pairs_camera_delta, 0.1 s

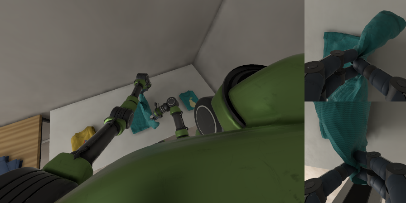R 9 142 860, -35 53 78, 85 -17 49, 0, tips 0 -6 146, 12 6 148, -12 5 146. L -100 -90 963, -40 41 82, 85 -17 50, 0, tips 0 6 145, 12 -6 148, -12 -2 145. Base. Camera 1045, 0 -43 -90

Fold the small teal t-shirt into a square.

R: position x=+2 y=-1 z=+0 thumb thumb_x=+0 thumb_y=+27 thumb_z=-17 index index_x=+0 index_y=-24 index_z=-13 middle middle_x=+0 middle_y=-19 middle_z=-11 | L: position x=+2 y=-1 z=+1 thumb thumb_x=+0 thumb_y=-25 thumb_z=-15 index index_x=+0 index_y=+23 index_z=-13 middle middle_x=+0 middle_y=+16 middle_z=-9 | base forward=+0 left=-1 turn_left=+0.0
